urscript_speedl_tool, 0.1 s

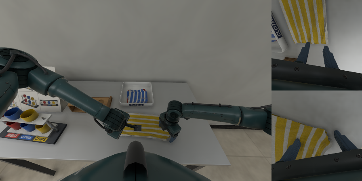R 171 569 263, 1 100 -2, 41 -3 -91, 90. L -71 504 260, 2 94 35, -44 32 -84, 36. Base. Head 0 43. Camera 584, 0 68 73, 100 0 0

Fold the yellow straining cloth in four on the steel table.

speedl(in_tool([0.000, 0.000, -0.034, 0.00, 0.00, 0.00]), a=5) # right
rq_move(47) # right
speedl(in_tool([0.007, -0.009, 0.001, -0.05, 0.00, 0.19]), a=5) # left
rq_move(172) # left
set_base([0.000, 0.000, 0.00])
set_head([0.00, 0.00])
